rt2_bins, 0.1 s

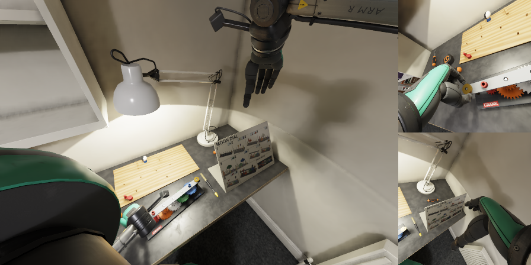R 489 86 574, 0 0 -100, 100 0 0, 96, tips 15 -12 123, 21 106 124, 4 106 125, -13 107 122, -28 104 102. L 162 361 97, -1 0 -100, -11 -99 0, 14, tips 15 -26 124, 15 -66 126, 6 -44 74, -10 -40 66, -21 -39 60. Base. Camera 83 41 725, 70 38 -60, 47 -88 -1

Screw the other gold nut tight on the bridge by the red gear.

0 128 128 128 128 128 128 0 128 128 128 128 128 128 128 128 128 128 128 128 128 128 128 128 128 128 128 128 128 255 129 118 123 130 138 123 128 128 126 128 128 126 129 128 126 128 128 128
